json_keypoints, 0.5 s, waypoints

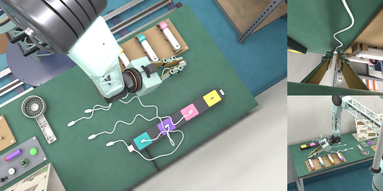R 662 548 32, 3 86 -50, -100 2 -2, 15. Base. Camera 870 241 1024, -17 11 -98, 52 86 1
{"arm": {"points": [658.4, 444.5, 92.4, 678.9, 547.9, 32.5, 644.2, 548.6, 31.8]}, "base": [0.0, 0.0, 0.000]}

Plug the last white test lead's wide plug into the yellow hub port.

{"arm": {"points": [662.3, 471.4, 205.0, 676.7, 558.2, 122.7, 658.9, 552.2, 115.8]}, "base": [-0.1, 0.1, 0.000]}
